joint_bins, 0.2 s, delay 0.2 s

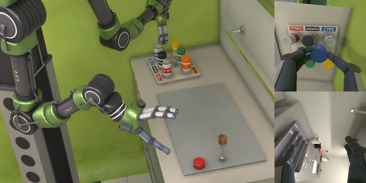R joints 9 -15 142 4 -88 -4, 531 -257 405, 98 -6 -20, 20 -2 98, 126, tips 0 -75 146, 12 74 147, -12 74 147. L joints 70 13 87 -27 -74 -132, 224 728 155, 2 -4 -100, -44 89 -4, 34, tips 0 25 143, 12 -27 146, -12 -27 147. Torso joints 753. Base. Camera 836 -1210 1246, -31 76 -57, 95 31 -10

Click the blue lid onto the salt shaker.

128 128 128 128 128 128 255 128 128 128 128 128 128 128 128 128 128 129 125 126 129 130 40 128 128 128 128 128 128 128 128 128 128 128 128 128
